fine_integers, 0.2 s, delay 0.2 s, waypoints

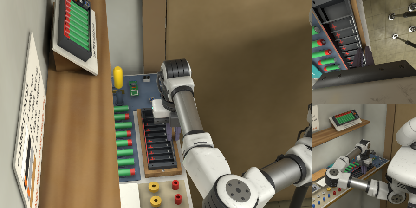R 557 -233 36, 1 0 -100, -98 21 -1, 10. Camera 899 635 1021, -23 -69 -68, -95 32 0
55750,-23274,3559,-19721,24415,-99,1005

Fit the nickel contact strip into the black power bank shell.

56253,-23800,4257,-19747,24441,-15,1000
